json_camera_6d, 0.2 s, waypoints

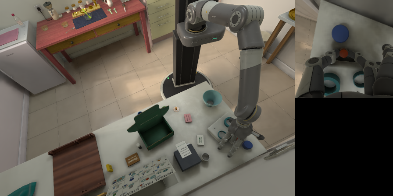R 524 235 865, 28 64 72, -77 60 -23, 22, tips 0 -24 176, 30 114 165, 0 21 177, -30 114 165. Base. Camera 951, -15 -52 -84
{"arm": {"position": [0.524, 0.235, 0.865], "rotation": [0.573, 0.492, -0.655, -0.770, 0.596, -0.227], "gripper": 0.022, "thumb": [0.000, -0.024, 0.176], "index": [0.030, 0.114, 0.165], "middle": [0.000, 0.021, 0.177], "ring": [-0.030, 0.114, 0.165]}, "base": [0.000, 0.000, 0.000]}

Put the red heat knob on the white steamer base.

{"arm": {"position": [0.511, 0.213, 0.838], "rotation": [0.573, 0.489, -0.658, -0.772, 0.590, -0.235], "gripper": 0.007, "thumb": [0.000, -0.015, 0.173], "index": [0.030, 0.100, 0.174], "middle": [0.000, 0.009, 0.173], "ring": [-0.030, 0.101, 0.173]}, "base": [0.000, 0.000, 0.000]}
